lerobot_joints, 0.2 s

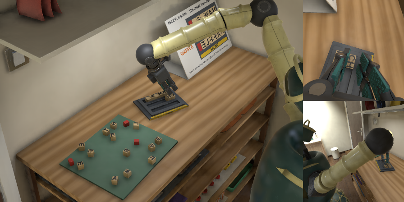R joints 138 31 41 99 -61 -97 -17, 697 -283 81, -24 -44 -87, -87 48 0, 26. Torso joints 368. Base. Camera -11 1078 1150, 41 -69 -60, -86 -51 0
{"j1.pos": 137.6, "j2.pos": 31.1, "j3.pos": 40.6, "j4.pos": 99.3, "j5.pos": -60.6, "j6.pos": -97.3, "j7.pos": -17.1, "grip.pos": 23, "t1.pos": 367.6, "forward.pos": 0.0, "left.pos": 0.0, "turn_left.pos": 0.0}

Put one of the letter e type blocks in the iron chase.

{"j1.pos": 136.9, "j2.pos": 29.1, "j3.pos": 41.9, "j4.pos": 97.7, "j5.pos": -58.5, "j6.pos": -98.2, "j7.pos": -15.1, "grip.pos": 23, "t1.pos": 367.2, "forward.pos": -0.1, "left.pos": 0.0, "turn_left.pos": 0.0}
